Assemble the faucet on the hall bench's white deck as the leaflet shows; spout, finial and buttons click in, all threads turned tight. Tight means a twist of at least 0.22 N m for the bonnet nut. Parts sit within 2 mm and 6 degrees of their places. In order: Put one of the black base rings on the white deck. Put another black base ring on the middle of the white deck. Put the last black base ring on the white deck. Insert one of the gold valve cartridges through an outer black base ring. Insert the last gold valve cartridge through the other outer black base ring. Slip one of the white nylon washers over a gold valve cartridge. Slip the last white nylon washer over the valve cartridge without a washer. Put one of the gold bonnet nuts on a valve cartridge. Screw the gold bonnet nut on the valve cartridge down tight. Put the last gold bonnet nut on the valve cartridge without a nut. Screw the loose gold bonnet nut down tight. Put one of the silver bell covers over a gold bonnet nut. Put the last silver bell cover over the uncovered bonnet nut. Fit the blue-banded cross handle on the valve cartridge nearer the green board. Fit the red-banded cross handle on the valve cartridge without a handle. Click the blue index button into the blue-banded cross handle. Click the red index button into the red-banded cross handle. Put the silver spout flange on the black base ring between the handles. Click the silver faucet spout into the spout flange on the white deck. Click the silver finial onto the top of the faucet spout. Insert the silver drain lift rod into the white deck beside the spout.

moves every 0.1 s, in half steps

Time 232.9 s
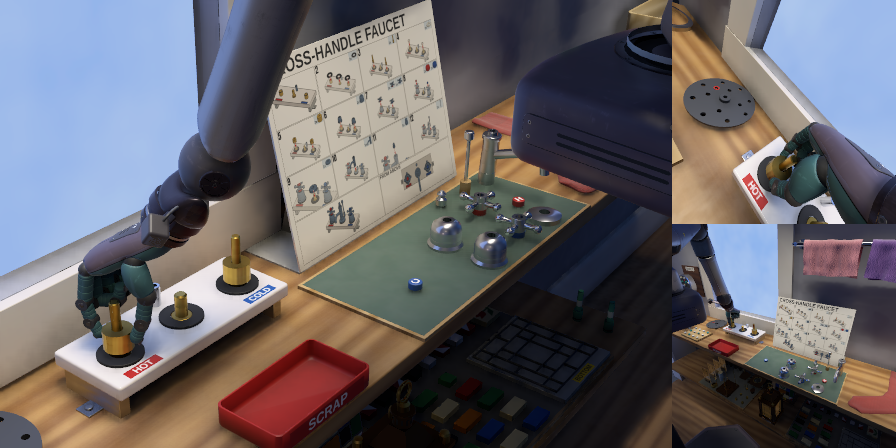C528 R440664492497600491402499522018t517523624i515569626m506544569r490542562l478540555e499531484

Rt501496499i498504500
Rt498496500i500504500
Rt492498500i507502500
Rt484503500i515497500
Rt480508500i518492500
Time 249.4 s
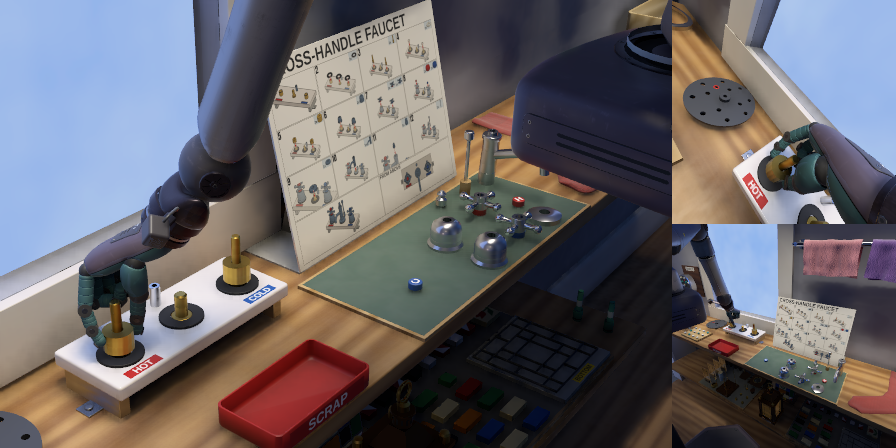C528 R440664492497600491403500522005t497533624i532561625m506544570r490542562l478540555e499531484

hold
Ri495493498
hold
Ri495494498
Rt509505500
hold
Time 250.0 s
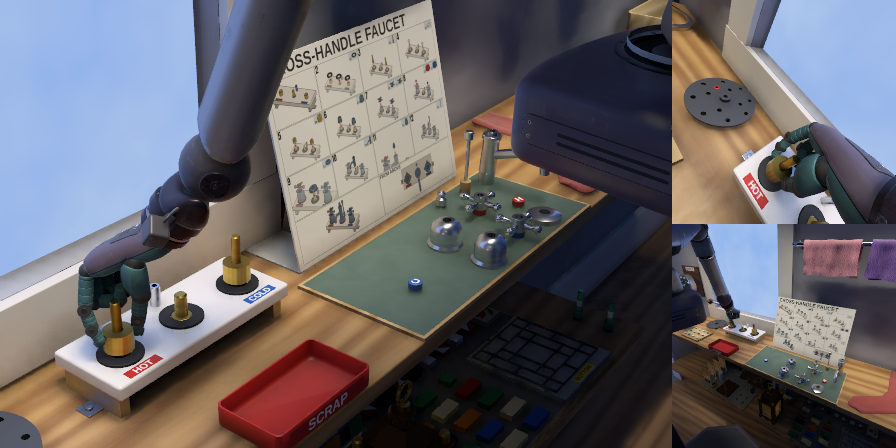C528 R440664492497600491402500522007t498531624i530562626m506544570r490542562l478540555e499531484

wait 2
Rt506508499
Rt503504500i499497499
Rt499498500i502503500
Rt498496500i503504500
Rt501494500i499506500
Rt507493500i492507500
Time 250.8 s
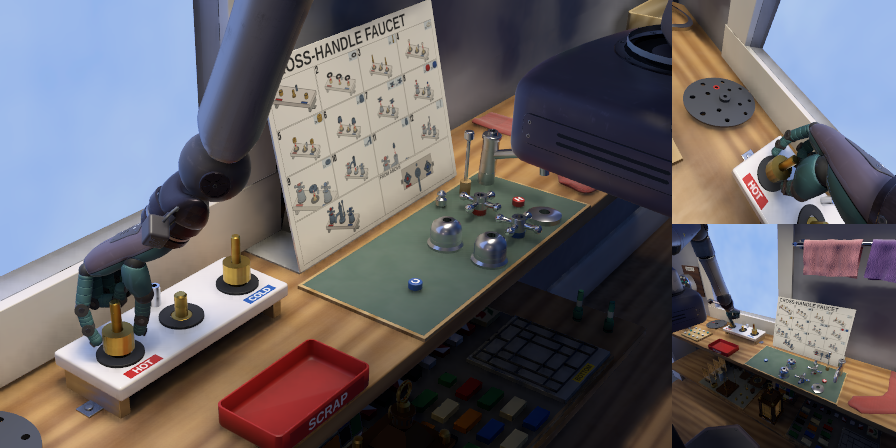C528 R440664492497600491402500522014t498527624i532566626m506544570r490542562l478540555e499531484

Rt514493500i487507500
Rt515495500i486505500
Rt499501500i501500500
Rt503499501i497501500m500500502r500499503l500500502
Rt503499500i496501499r500498504
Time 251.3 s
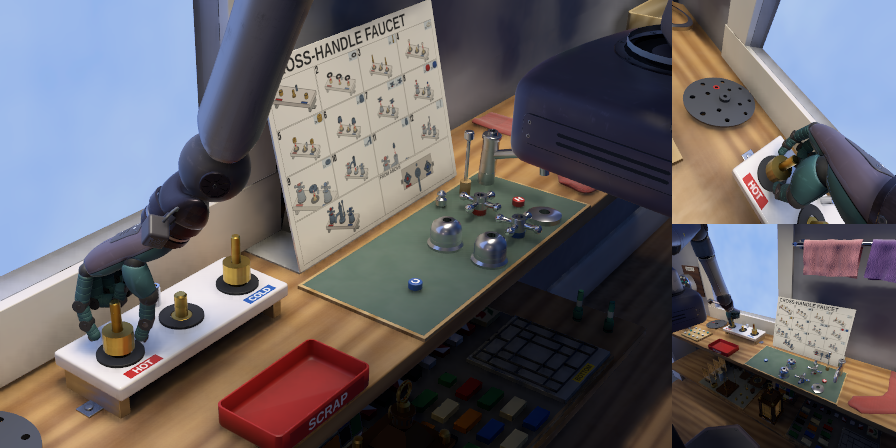C528 R440664492497600491403500522022t508521624i522573626m506544570r490542562l478540556e499531484

Rt507506500i494499499m500499505l501499504
R502502500500502500500i497496500
R502502500498504500500t501505500
R500500500498504500500t501499500i500496500
R500500500498506500500t501512498i501490498m500500499l500500499
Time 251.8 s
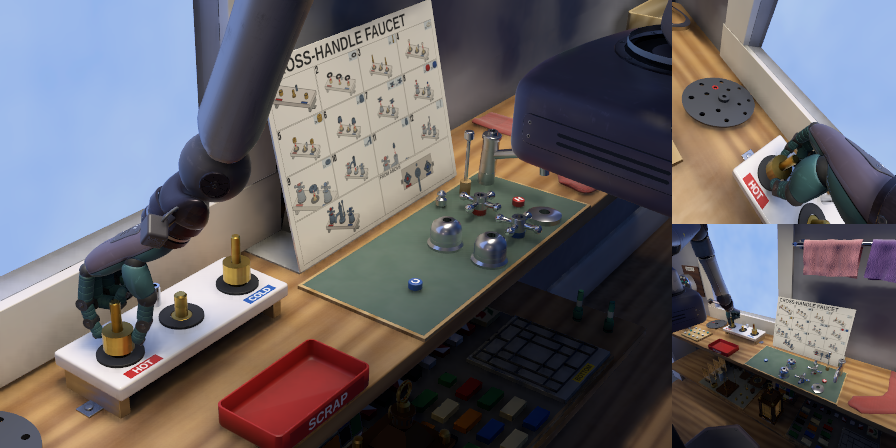C528 R440664492498599490403500524019t514523625i515571626m506543575r490540566l479539560e499531484

R502500498500514500500t503527491i503476492m500500497r500500497l500500497
R502502498500526500500t505536487i505469488
R502500498500534500500t504529490i504475491m500500497r500500497l501501497
R500500498500538500500t504526492i499477492m500500497r500500497l501501498
R500500500502538500500t507529490i493475490m500500497l501501498
